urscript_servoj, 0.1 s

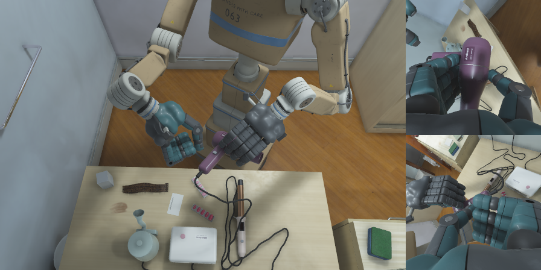R joints 70 0 53 55 -106 68, 613 117 1211, -17 64 -75, 83 -32 -46, 0, tips 0 -2 181, 43 9 145, 14 9 145, -14 9 145, -43 9 145. L joints 11 31 132 -134 90 -154, 504 211 1114, 58 -37 -73, -79 -2 -61, 63, tips 0 46 179, 43 -42 183, 14 -42 184, -14 -42 183, -43 -42 183. Torso joints 649. Camera 906 357 1949, -40 -29 -87, -54 84 -3
servoj([1.2134, -0.0044, 0.9318, 0.9563, -1.8551, 1.1935]) # right
rq_move(255) # right
set_thumb([0.000, -0.002, 0.181]) # right
set_index([0.043, 0.009, 0.145]) # right
set_middle([0.014, 0.009, 0.145]) # right
set_ring([-0.014, 0.009, 0.145]) # right
set_little([-0.043, 0.009, 0.145]) # right
servoj([0.1888, 0.5442, 2.3042, -2.3422, 1.5767, -2.6866]) # left
rq_move(153) # left
set_thumb([0.000, 0.046, 0.179]) # left
set_index([0.043, -0.042, 0.183]) # left
set_middle([0.014, -0.042, 0.184]) # left
set_ring([-0.014, -0.042, 0.183]) # left
set_little([-0.043, -0.042, 0.183]) # left
set_torso([0.649])

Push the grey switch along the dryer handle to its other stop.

servoj([1.2218, 0.0031, 0.9230, 0.9622, -1.8553, 1.1907]) # right
set_thumb([0.000, -0.001, 0.181]) # right
servoj([0.1846, 0.5517, 2.3083, -2.3378, 1.5674, -2.6840]) # left
rq_move(177) # left
set_thumb([0.000, 0.016, 0.172]) # left
set_index([0.043, -0.029, 0.181]) # left
set_middle([0.014, -0.031, 0.181]) # left
set_ring([-0.014, -0.031, 0.181]) # left
set_little([-0.043, -0.029, 0.181]) # left
